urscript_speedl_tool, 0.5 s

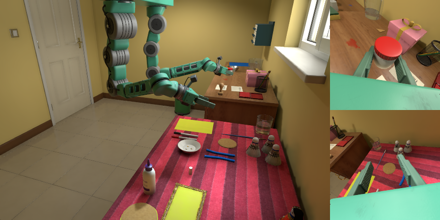R 201 344 890, 90 40 15, 17 -2 -99, 66. L 491 371 1593, 84 34 43, 46 0 -89, 48. Base. Camera 573, 0 39 92, 100 0 0

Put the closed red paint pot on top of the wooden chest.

speedl(in_tool([-0.005, -0.001, -0.002, 0.09, -0.21, -0.03]), a=5) # right
rq_move(93) # right
speedl(in_tool([-0.059, -0.083, 0.082, 0.19, 0.00, -0.07]), a=5) # left
rq_move(162) # left
set_base([0.000, 0.000, 0.000])
